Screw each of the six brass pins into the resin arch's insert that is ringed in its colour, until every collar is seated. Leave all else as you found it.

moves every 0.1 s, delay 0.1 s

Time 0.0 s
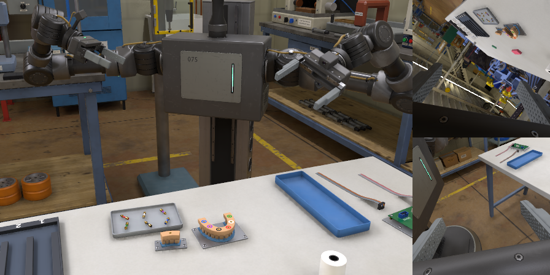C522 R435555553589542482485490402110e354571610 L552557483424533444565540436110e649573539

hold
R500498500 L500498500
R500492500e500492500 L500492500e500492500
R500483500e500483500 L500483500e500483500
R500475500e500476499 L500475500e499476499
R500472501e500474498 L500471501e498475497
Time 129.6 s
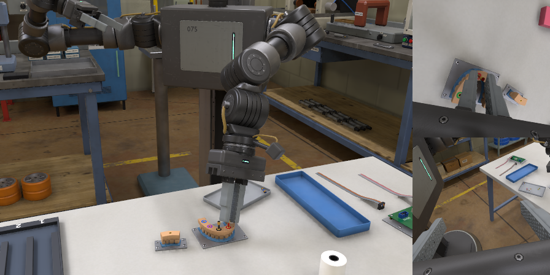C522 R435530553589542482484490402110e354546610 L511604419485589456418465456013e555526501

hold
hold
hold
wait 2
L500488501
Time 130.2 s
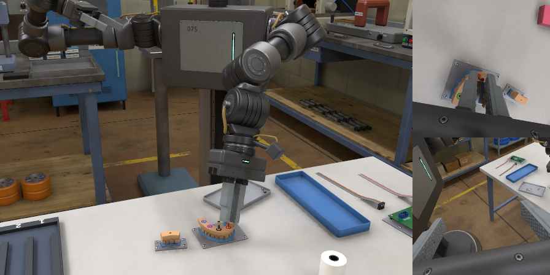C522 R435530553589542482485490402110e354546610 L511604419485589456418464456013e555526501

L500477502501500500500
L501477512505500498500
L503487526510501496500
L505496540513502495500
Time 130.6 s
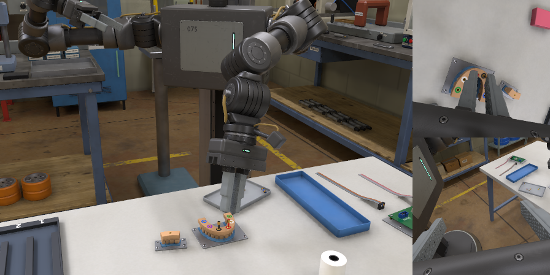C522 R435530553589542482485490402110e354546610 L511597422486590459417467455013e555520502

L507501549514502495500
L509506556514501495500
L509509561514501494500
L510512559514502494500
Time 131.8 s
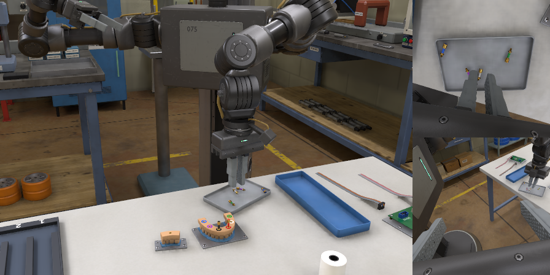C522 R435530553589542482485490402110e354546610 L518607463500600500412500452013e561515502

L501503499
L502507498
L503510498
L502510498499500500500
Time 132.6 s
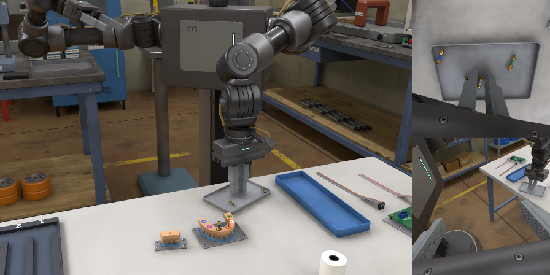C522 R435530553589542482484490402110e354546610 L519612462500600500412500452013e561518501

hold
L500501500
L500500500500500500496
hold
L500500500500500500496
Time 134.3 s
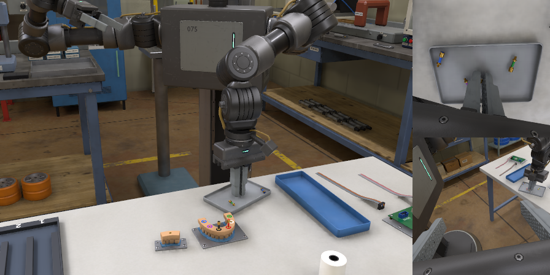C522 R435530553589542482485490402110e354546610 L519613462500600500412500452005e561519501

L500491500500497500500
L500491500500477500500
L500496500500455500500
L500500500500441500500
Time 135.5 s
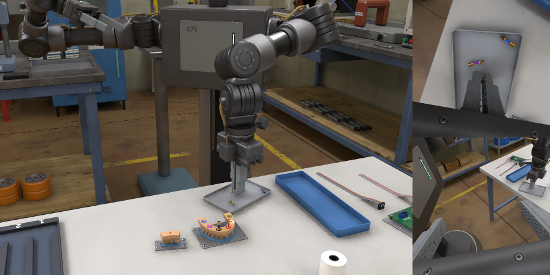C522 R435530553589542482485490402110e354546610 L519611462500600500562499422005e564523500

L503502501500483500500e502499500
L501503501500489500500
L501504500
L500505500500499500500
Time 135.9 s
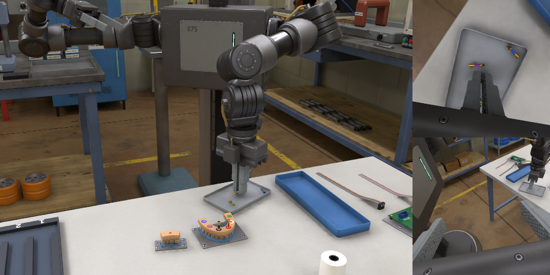C522 R435530553589542482485490402110e354546611 L520612462500600500574499433005e565524500

L500504500500500500510
L500502501500500500508
hold
hold
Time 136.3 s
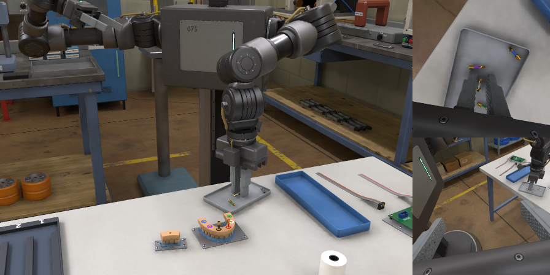C522 R435530553589542482485490402110e354546611 L520613462500600500574499433013e565524500

L500500499499500501500
L500500499495500505500
L500499499490500509500
L500498499487500512500
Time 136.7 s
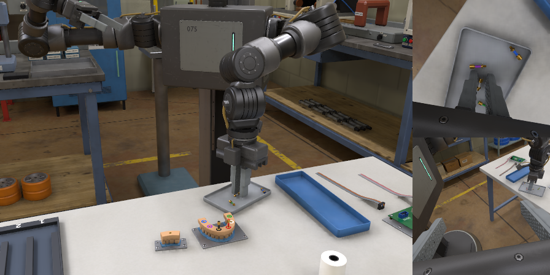C522 R435530553589542482485490402110e354546611 L520613462495600493574499433013e571524500

L499497498486500513500
L498497498486500513500
L498497498486500513500
L498497499486500513500
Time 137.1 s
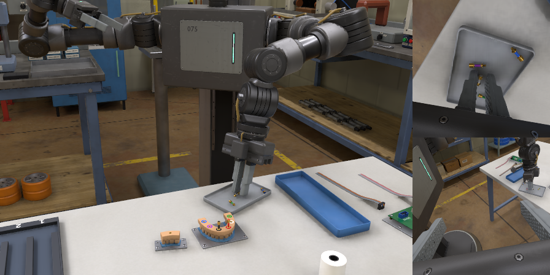C522 R435530553589542482485490402110e354546611 L519612461481595477574499433013e584526500

L499497499486500513500
L499498499486500512500
L498498498486500512500
L498497498486501513500e531517509
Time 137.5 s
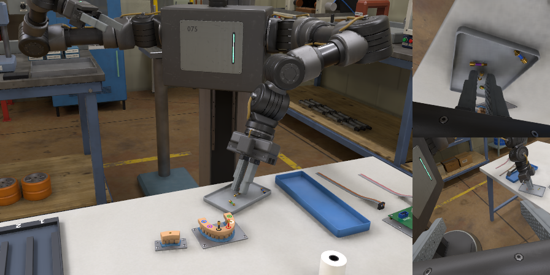C522 R435530553589542482485490402110e354546611 L519611461464583458575499433013e600532503

L499497499487500512500
L500498500491500508500
L500499500
hold
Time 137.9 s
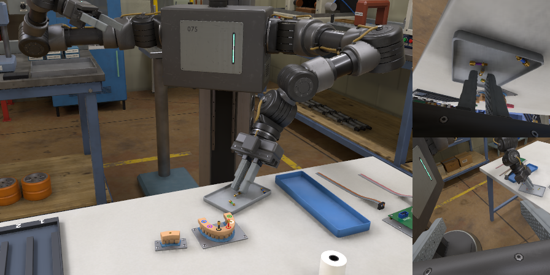C522 R435530553589542482485490402110e354546610 L519610460455573449575499433013e608536505

hold
L499502500501501501500
L499503500
L500504499
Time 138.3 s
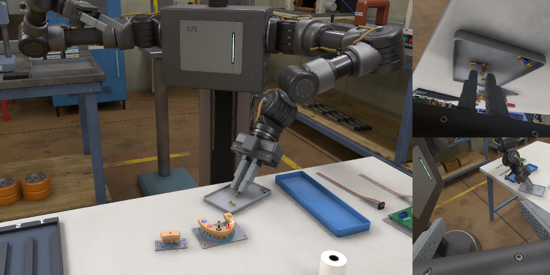C522 R435530553589542482485490402110e354546610 L518611460454573450574500433013e608537506

L499503500
L499502500
hold
hold
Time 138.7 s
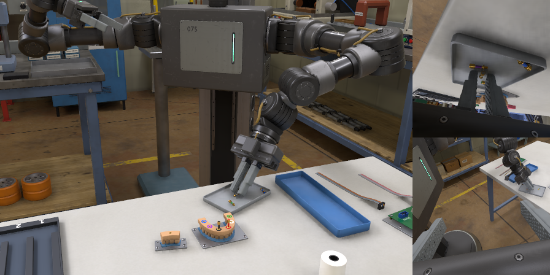C522 R435530553589542482485490402110e354546610 L518611460454573450574500433013e608538506

L501501500500501500496
hold
L500501500500500500497
hold
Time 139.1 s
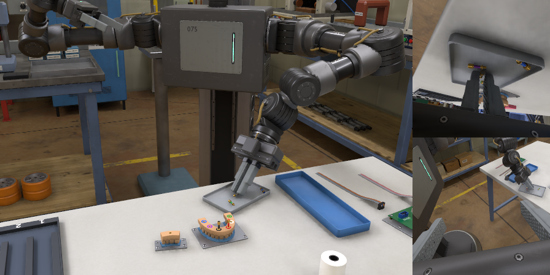C522 R435530553589542482485490402110e354546610 L518611460453573450574500432005e609538506

L500501500500500500497
hold
hold
L500501500501500500504
hold
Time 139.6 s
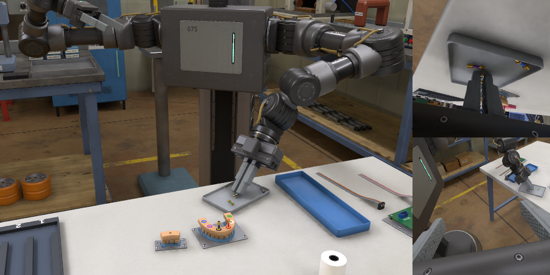C522 R435530553589542482484490402110e354546610 L518611460453573450574500432005e609538506

hold
hold
hold
L500496500
L500489500
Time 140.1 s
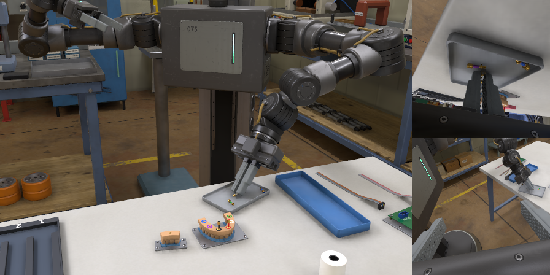C522 R435530553589542482484490402110e354546610 L518611460453573450574501432005e609538506

L500478500
L500473500501497502500
L501479500510483511500
L500489500521467522500e500498500
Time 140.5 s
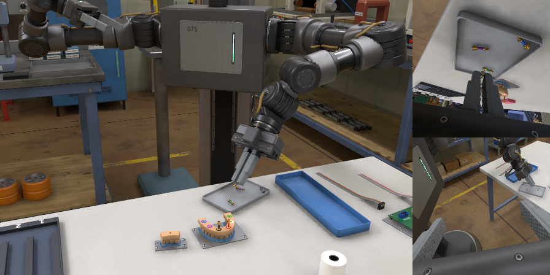C522 R435530553589542482485490402110e354546610 L518602460453573450578508438005e609534506

L500497500528457529500e500503500
L500498500529454531500
L500498500529455531500
L500497500528454532500
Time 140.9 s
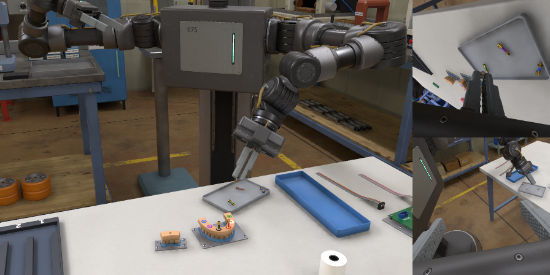C522 R435530553589542482485490402110e354546610 L518601460454573450584554501005e610536507

L500498500528454531500
L500498500529454531500e500507499
L500498500529455531500
L500497500529454532500
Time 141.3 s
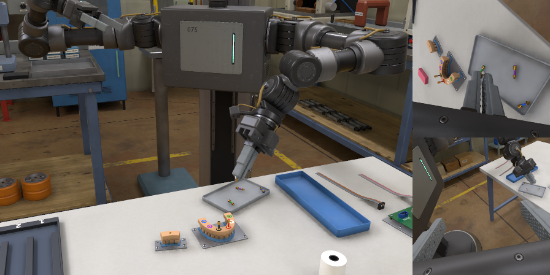C522 R435530553589542482485490402110e354546610 L518601460454573450545568558005e610539507

L500498500529454532500
L500498500529454532500e501505500
L500498500529454531500
L500496498527456530500
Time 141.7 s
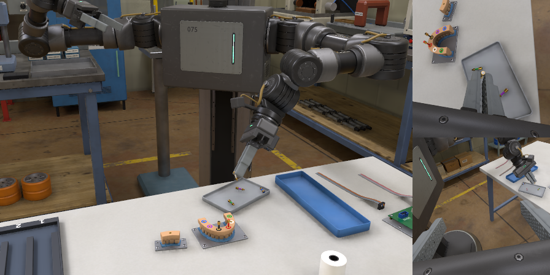C522 R435530553589542482484490402110e354546610 L518600460453573450473542587005e611542507

L498493488519466522500
L497490474510477514500
L494490459505484509500
L492492449503485507500
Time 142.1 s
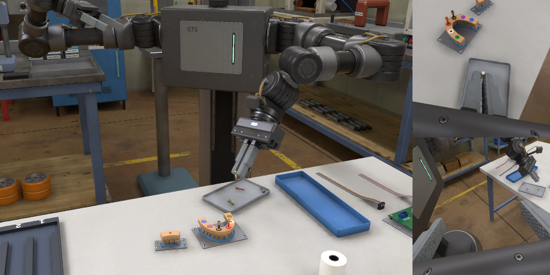C522 R435530553589542482484490402110e354546610 L517597451455572447430509571005e607543505

L492495443502485507500e473501489
L493499444501485507500e472503490
L494504452501486507500e473505492
L495509463501487507500
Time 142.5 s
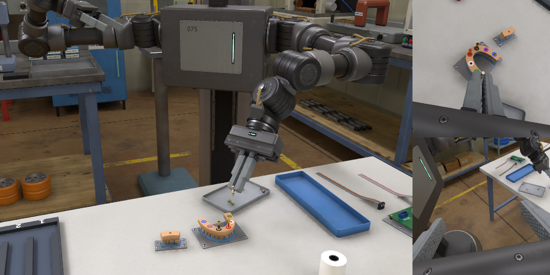C522 R435530553589542482484490402110e354546611 L514596430460570441417499556005e596544501

L497513478500491505500
L499515491
L500514499
L501511501
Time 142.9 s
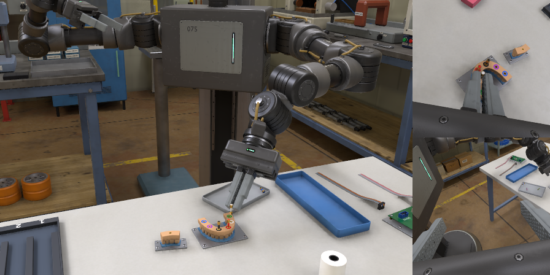C522 R435530553589542482484490402110e354546610 L513601425462568438413495549005e593548501

L500507501
hold
hold
hold
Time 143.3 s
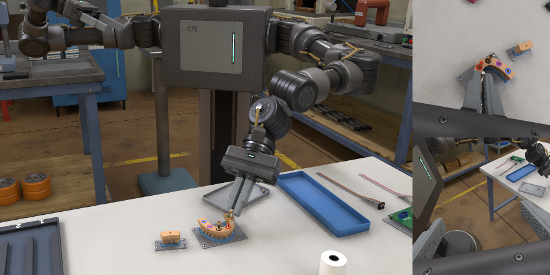C522 R435530553589542482484490402110e354546610 L513603425461568438413495549005e593550501

L500501501
L500502501
L500504501
L500504500
L500504500
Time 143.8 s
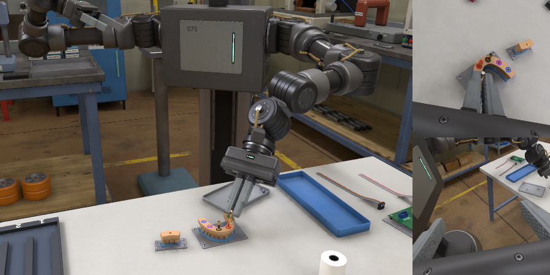C522 R435530553589542482484490402110e354546610 L513604425462568438413495549005e593550501

hold
hold
hold
L500500500500500500510
L500500500500500500507
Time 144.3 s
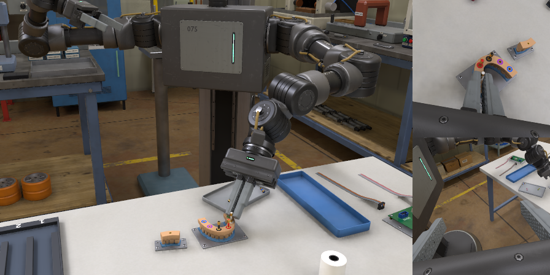C522 R435530553589542482485490402110e354546610 L513605425462568438413495549005e593551501

hold
hold
L500499500501500500500
L500498499506499495500
L499497499512497491500
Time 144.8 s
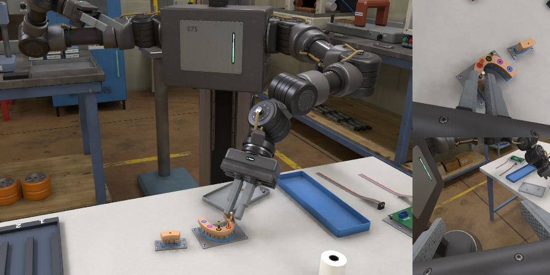C522 R435530553589542482484490402110e354546611 L513605425462569438413495549012e593551501

L498496498515497487500
L499496499516496486500
L500495498516496486500
L500495499515496487500
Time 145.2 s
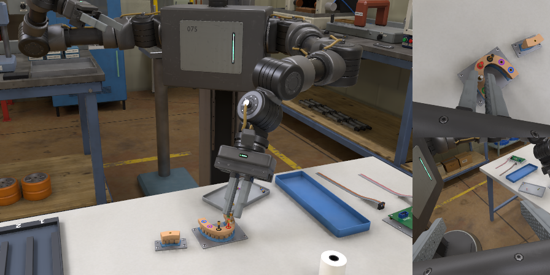C522 R435530553589542482484490402110e354546610 L513604424477585452411501545012e571540498

L500496500510498491500
hold
hold
hold
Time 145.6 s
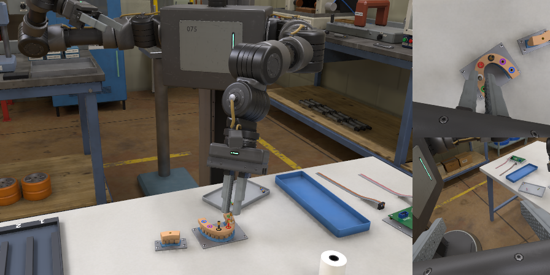C522 R435530553589542482485490402110e354546610 L512603424486591462410504543012e558537499

hold
L500500500
hold
L501501500
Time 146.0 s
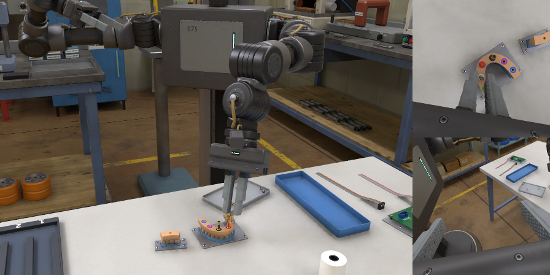C522 R435530553589542482485490402110e354546610 L513603424487591462410505543012e558537499

L501502500500500500497
hold
L500501500499501499497
L500500500
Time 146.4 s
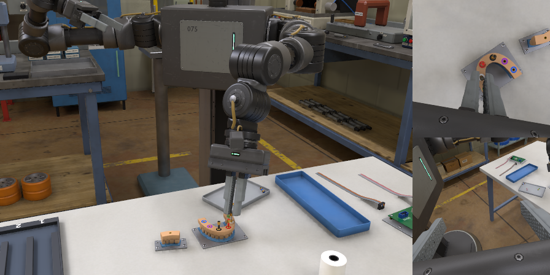C522 R435530553589542482484490402110e354546611 L513603424487591462410505543005e558537499

hold
L501500499500501500500
hold
hold
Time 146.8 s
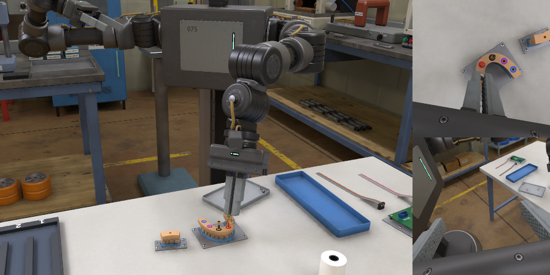C522 R435530553589542482484490402110e354546611 L513603424487591461411506544005e558537499

hold
hold
L501500500497520491500
L501501500494541482500
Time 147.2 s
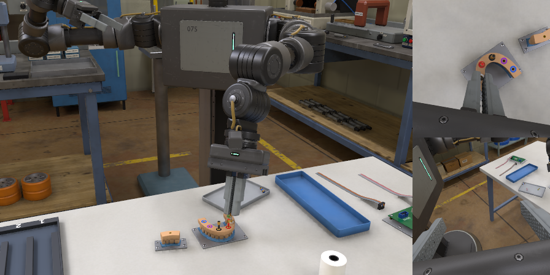C522 R435530553589542482484490402110e354546610 L513603424486591462411506546005e558537499

L501501499492554477500
L501501499492556476500e501486502
L501501499491556476506
L501501499491556475500
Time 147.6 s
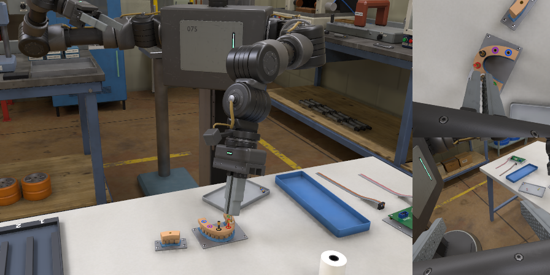C522 R435530553589542481485489402110e354546610 L513603424486591462457529585006e558534499

L500501499491556476500
L500501499492556476500
L500501500492556476500
L500501500492556476500
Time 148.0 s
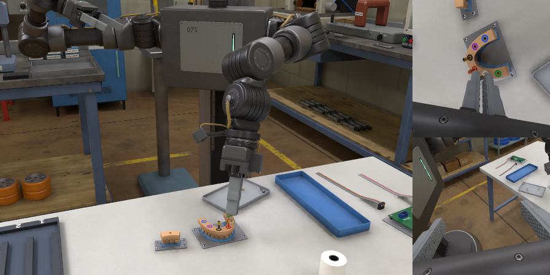C522 R435530553589542482485490402110e354546610 L513603424487591462546540579006e557527500

L500502500492556476500
L500502500492557476500e500495501
L500502500492556476500e502500500
L501502500492556477500e502504498
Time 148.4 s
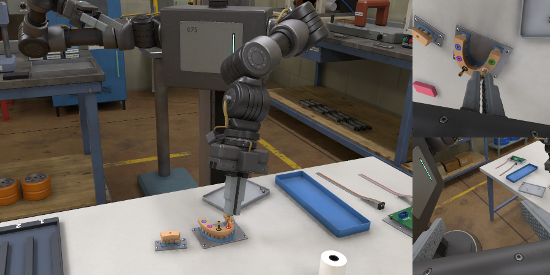C522 R435530553589542482484490402110e354546610 L513603424487591461596522519005e557525501

L501502500492556476500e501503499
L501502500493556476506e499502500
L501502500492556476500e499499500
L501501500492556476500e500500500
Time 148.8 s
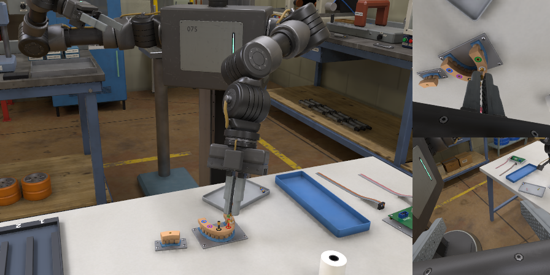C522 R435530553589542481484490402110e354546611 L513603424487591461589494455005e557525500

L501501500492556476500e501501500
L501501500492556476500e499503499
L501501500492556476500e499500500
L501502500492556476500e499501500
